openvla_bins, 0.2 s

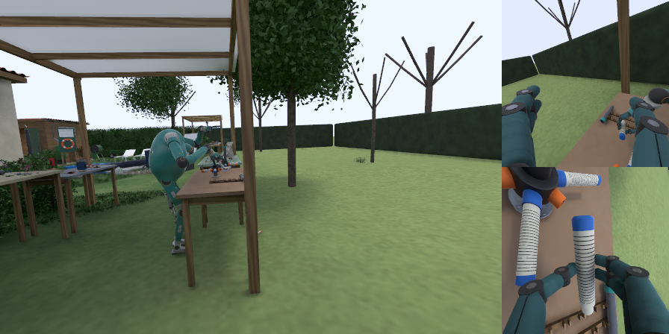R -295 -28 2370, 49 65 58, 78 -62 4, 20, tips 0 -19 144, 12 18 146, -12 18 146. L -385 -408 2571, 75 12 -65, -64 37 -67, 126, tips 0 75 145, 12 -74 147, -12 -74 147. Base. Camera 1172, -4 -99 -13

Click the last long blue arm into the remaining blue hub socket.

97 115 155 137 111 144 10 128 128 128 128 128 128 128 128 128 128 128 128 128 128 128 255 128 128 128 128 128 128 128 128 128 128 128 128
